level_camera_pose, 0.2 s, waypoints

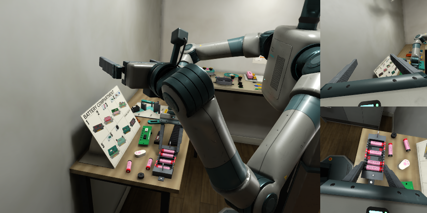R 72 662 937, -11 86 -50, -98 0 22, 76. L -73 158 594, -49 7 87, 87 13 48, 128. Camera 1556, 2 42 91, 100 -4 0
R518665484489586450402500522076 L482539398451507587587513548128

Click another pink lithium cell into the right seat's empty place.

R518665484489586449402500522082
